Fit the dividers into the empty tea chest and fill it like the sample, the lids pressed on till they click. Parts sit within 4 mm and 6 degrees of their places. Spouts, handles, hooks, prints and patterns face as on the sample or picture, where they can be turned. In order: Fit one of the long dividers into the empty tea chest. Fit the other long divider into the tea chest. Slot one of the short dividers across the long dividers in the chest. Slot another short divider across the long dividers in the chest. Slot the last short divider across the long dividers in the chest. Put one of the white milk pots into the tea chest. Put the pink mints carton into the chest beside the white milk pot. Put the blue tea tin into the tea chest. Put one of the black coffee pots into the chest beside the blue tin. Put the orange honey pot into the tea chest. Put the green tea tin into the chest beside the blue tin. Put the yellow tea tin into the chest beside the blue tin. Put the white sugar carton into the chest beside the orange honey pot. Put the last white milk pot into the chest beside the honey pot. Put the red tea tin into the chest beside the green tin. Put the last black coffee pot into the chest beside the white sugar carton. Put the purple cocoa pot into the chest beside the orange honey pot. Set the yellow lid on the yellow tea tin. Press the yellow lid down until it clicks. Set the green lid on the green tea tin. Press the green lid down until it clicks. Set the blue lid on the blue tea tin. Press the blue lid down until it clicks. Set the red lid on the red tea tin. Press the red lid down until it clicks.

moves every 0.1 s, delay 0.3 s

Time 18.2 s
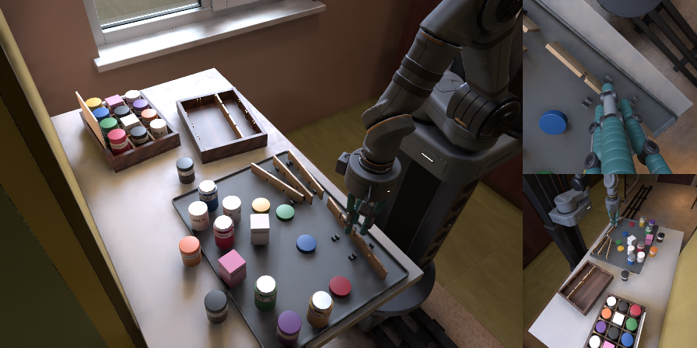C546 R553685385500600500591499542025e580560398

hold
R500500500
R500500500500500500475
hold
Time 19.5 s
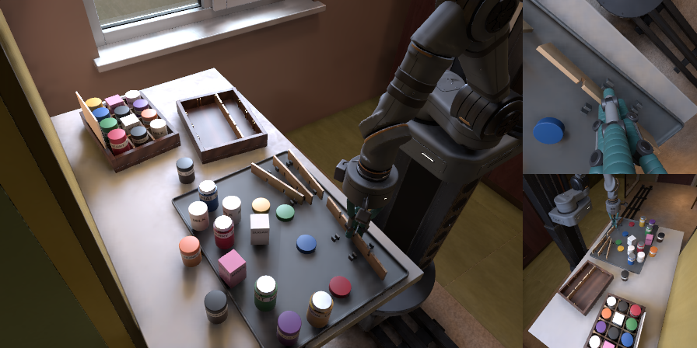C546 R553690385501600500591499542011e576563397

R491472511500500500500
R479477522499500501500
R469485534499500502500
R464492541500501502500
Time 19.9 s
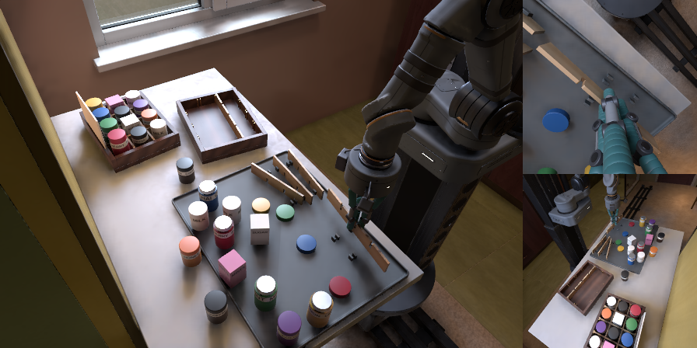C546 R552681387500600500591500542010e581559400

R462495542500501503500
R463496542500500503500
R463497542500500503500
R463498542500500503500
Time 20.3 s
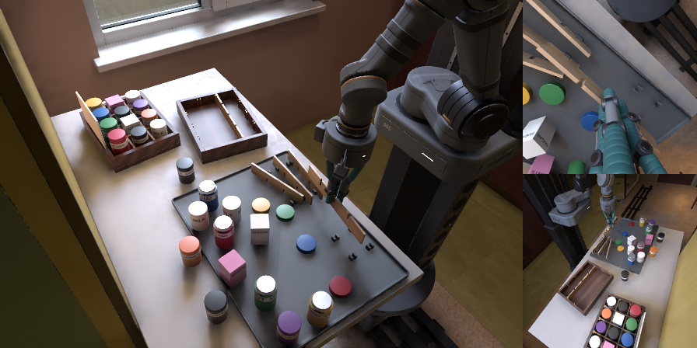C546 R539675401498600498591503541010e579556407

R462499542500500503500
R463499541500500503500
R463499542499501504500
R463499541499501504500
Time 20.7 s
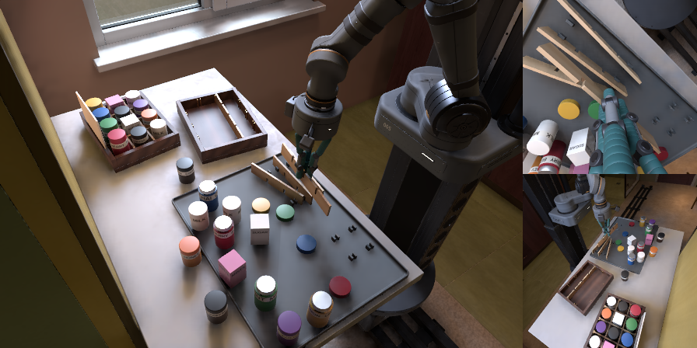C546 R523674419494600497591507541010e569556415

R463500541499500503500e475511522
R463500541500500503500
R463500541500501504500
R463500541499501504500
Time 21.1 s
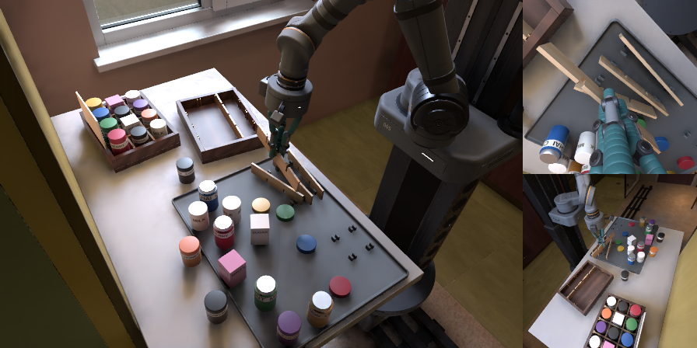C546 R507674436490599495591511541010e557559425

R463500541499500503500
R463501542499500503500
R463501541499500504500
R463502541499500504500
